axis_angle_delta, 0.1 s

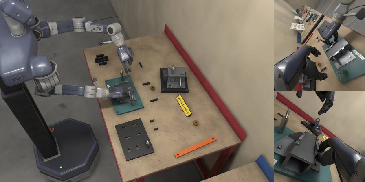R 461 -220 50, 43 -2 -90, 89 -15 43, 5, tips 16 35 124, 24 55 125, 6 55 124, -10 42 56, -22 42 51. L 537 -99 178, 21 -2 -98, 11 99 0, 73, tips 15 -3 124, 24 -91 125, 6 -91 126, -10 -40 66, -21 -39 60. Base. Camera 141 -1102 1197, 28 59 -76, 90 -43 0

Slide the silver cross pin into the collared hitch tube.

right position: -0.1 0.0 0.2; rotation: -0.02 0.98 0.21 2.3; gripper: 0.8; thumb: 0.0 -0.2 0.0; index: 0.0 0.3 0.0; middle: 0.0 0.3 0.0; ring: -0.1 0.0 0.1; little: 0.1 -0.1 0.1
left position: 0.0 0.0 0.0; thumb: 0.0 0.0 0.0; index: 0.0 0.0 0.0; middle: 0.0 0.0 0.0; ring: 0.0 0.0 0.0; little: 0.0 0.0 0.0
base: 0.0 0.0 0.0
